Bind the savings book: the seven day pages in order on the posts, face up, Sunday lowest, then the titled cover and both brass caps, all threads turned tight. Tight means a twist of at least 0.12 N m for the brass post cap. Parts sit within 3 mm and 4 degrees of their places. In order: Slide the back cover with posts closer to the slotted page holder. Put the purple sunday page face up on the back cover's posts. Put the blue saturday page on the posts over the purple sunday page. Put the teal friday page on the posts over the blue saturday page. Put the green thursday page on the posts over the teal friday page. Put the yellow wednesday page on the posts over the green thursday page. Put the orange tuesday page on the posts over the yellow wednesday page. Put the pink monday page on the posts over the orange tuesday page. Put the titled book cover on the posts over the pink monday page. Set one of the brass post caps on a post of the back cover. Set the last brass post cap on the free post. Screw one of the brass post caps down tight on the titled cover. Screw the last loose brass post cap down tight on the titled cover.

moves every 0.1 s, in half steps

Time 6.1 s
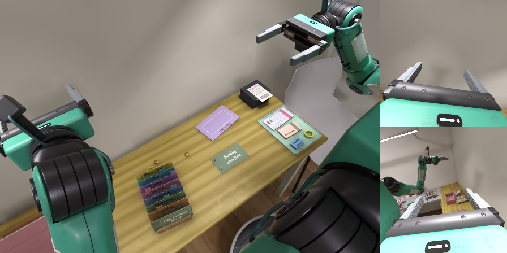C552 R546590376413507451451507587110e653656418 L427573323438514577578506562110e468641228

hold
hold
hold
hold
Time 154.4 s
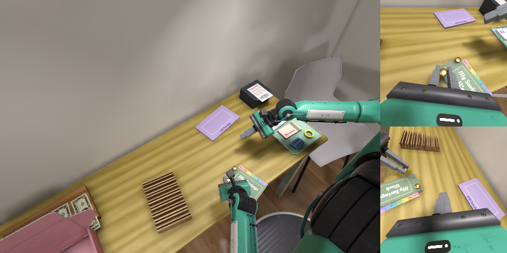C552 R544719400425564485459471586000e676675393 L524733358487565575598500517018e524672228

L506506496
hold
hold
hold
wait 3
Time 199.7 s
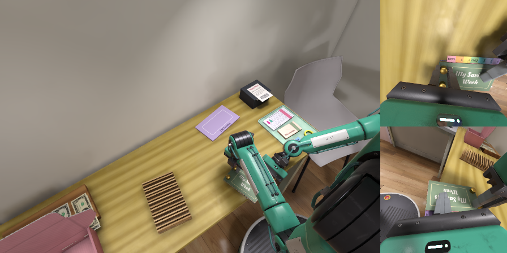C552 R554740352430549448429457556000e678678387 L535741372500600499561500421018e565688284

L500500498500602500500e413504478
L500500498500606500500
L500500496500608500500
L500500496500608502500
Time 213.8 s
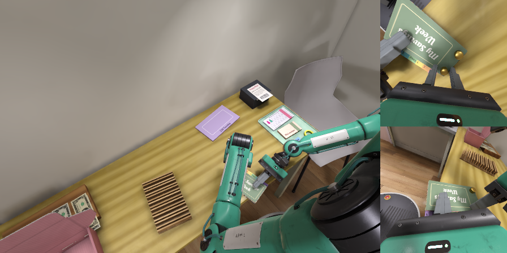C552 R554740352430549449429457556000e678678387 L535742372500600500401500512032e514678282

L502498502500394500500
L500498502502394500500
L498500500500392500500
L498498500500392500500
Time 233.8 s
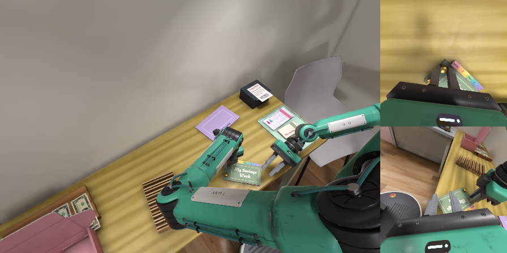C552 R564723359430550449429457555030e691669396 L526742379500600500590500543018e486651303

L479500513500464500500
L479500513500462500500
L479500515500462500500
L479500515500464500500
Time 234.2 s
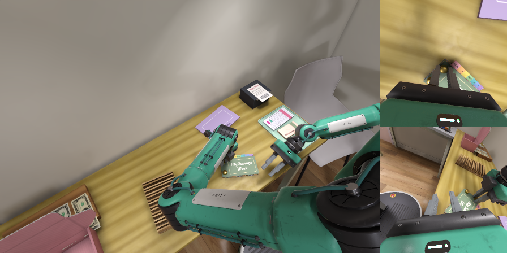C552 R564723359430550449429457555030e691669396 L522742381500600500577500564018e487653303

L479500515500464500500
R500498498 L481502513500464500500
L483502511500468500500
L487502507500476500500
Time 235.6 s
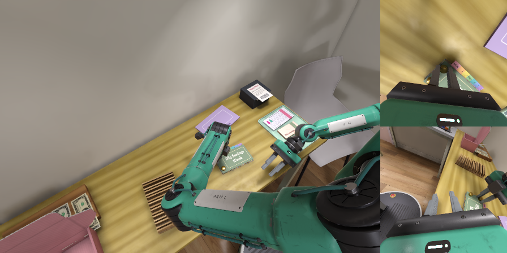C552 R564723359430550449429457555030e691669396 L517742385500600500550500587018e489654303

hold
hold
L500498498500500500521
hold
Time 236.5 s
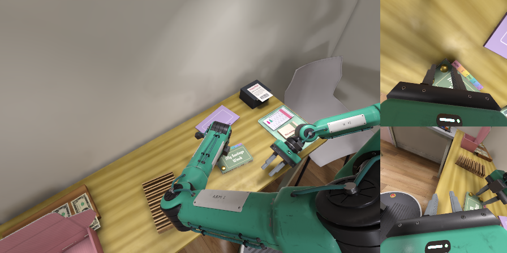C552 R564723359430550449429457555030e691669396 L517740385500600500550500587039e488654303

L500446500
L500434498
L500430496500502500500
L500436498
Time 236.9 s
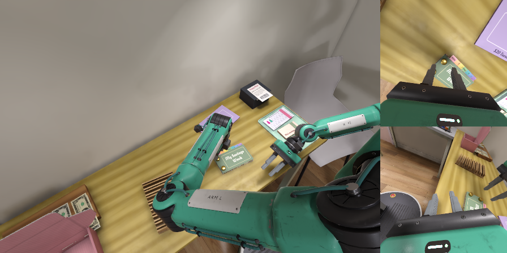C552 R564723359430550449429457555030e691669396 L516727385500600500550500586039e483649301

L502452498500500500500
L500468498
L500486498
hold
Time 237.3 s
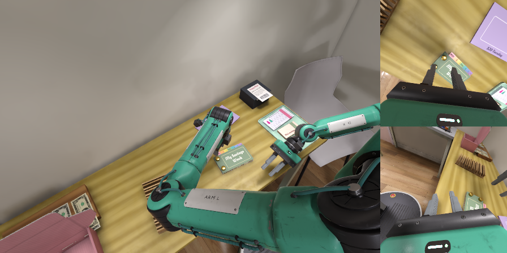C552 R564723359430550449429457555030e691669396 L516719385500600500550500586039e481647301

L502498498
hold
hold
hold
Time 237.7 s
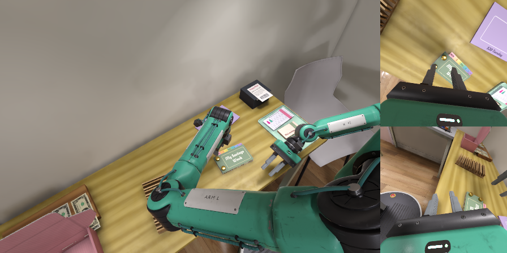C552 R564723359430550449429457555030e691669396 L516719385500600500550500586039e481647301

hold
hold
hold
hold
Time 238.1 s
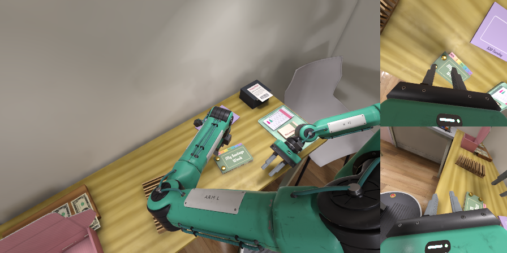C552 R564723359430550449429457555030e691669396 L516719385500600500550500586039e481647301

done
